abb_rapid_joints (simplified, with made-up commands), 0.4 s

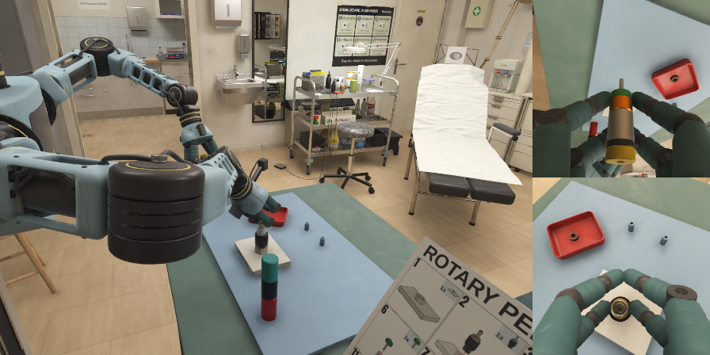R joints 96 54 -109 118 -128 47 -34, 540 -127 990, 59 28 -76, 43 -90 0, 0, tips 19 -4 131, 19 9 131, -19 15 131, -19 -18 131. L joints 121 49 -127 113 -62 43 62, 470 98 1033, 13 -49 -86, 97 26 0, 16, tips 19 16 130, 19 -16 131, -19 -6 129, -19 6 130. Torso joints 740. Base. Camera 221 -753 1407, 41 81 -41, 89 -45 2
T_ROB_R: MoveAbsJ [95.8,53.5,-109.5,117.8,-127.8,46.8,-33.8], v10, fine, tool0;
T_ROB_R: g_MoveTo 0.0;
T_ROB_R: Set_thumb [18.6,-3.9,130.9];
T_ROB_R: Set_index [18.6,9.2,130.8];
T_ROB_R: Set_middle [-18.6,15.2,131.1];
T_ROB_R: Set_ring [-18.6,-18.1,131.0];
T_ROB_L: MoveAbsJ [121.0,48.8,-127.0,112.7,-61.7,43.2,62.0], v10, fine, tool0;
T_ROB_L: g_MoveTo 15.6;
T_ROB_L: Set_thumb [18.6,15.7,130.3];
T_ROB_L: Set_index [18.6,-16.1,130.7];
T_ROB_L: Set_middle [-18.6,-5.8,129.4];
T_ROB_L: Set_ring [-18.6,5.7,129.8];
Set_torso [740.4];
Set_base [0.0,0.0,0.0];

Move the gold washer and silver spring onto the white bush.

T_ROB_R: MoveAbsJ [95.5,53.5,-109.5,117.8,-128.2,46.8,-33.5], v10, fine, tool0;
T_ROB_R: g_MoveTo 0.2;
T_ROB_R: Set_thumb [18.6,-1.0,129.8];
T_ROB_R: Set_index [18.6,5.7,129.3];
T_ROB_R: Set_middle [-18.6,11.6,129.4];
T_ROB_R: Set_ring [-18.6,-14.4,130.1];
T_ROB_L: g_MoveTo 0.9;
T_ROB_L: Set_thumb [18.6,8.0,127.5];
T_ROB_L: Set_index [18.6,-3.6,126.3];
T_ROB_L: Set_middle [-18.6,4.3,124.6];
T_ROB_L: Set_ring [-18.6,-4.2,125.4];
